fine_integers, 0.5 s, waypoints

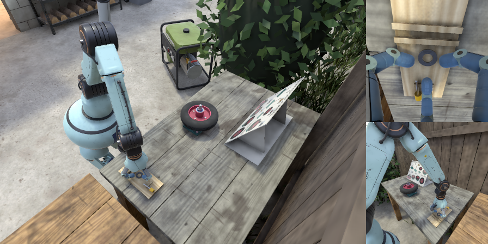R 298 -254 875, 0 -1 -100, 74 67 0, 40, tips 0 -28 132, 24 14 132, -24 14 132. Base. Camera 626 -674 1769, -20 64 -74, 95 32 2
29784,-25447,87524,12773,28644,-60,4002,0,-2823,13235,2405,1385,13209,-2434,1394,13230,0,0,0

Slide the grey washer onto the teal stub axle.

29851,-25391,85762,12774,28639,-43,3999,0,-2842,13249,2371,1383,13214,-2467,1445,13242,0,-1,0
